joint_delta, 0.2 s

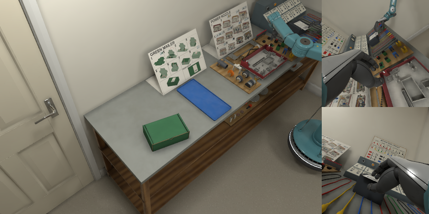R joints 62 64 -90 99 -73 -37 163, 596 -269 79, 70 43 -57, 64 -4 77, 26, tips 15 26 125, 21 67 125, 4 68 126. L joints 99 33 -82 54 116 -75 -57, 626 208 187, 0 0 -100, -26 97 0, 35, tips 15 -22 125, 21 -71 126, 4 -72 125. Torso joints 270. Base. Camera -202 1815 1336, 52 -38 -76, -59 -80 0

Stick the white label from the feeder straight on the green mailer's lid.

R507481506466490516518501t500500500i500500500m500499499 L500499500498500500499501t500500500i500500500m500500499 B500500500
